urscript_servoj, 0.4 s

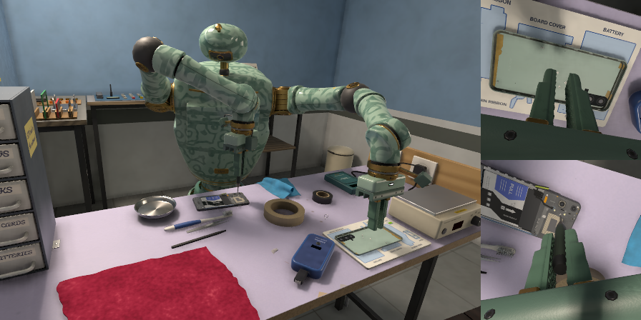R joints 141 0 -116 96 -80 78 10, 478 44 92, 1 -1 -100, -77 64 -1, 11. L joints 125 35 -123 57 -94 85 15, 707 358 54, 12 2 -99, 39 -92 3, 12. Torso joints 140. Base. Camera 1282 -34 419, -94 9 -34, 8 100 5
servoj([2.4611, -0.0055, -2.0195, 1.6688, -1.3992, 1.3548, 0.1661]) # right
rq_move(229) # right
servoj([2.1793, 0.6196, -2.1471, 0.9979, -1.6339, 1.4770, 0.2633]) # left
rq_move(227) # left
set_torso([0.140])
set_base([0.000, 0.000, 0.0000])

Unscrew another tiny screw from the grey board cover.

servoj([2.4444, 0.0074, -1.9970, 1.6823, -1.4368, 1.3687, -0.6925]) # right
rq_move(255) # right
servoj([2.1802, 0.6196, -2.1472, 0.9978, -1.6340, 1.4778, 0.2630]) # left
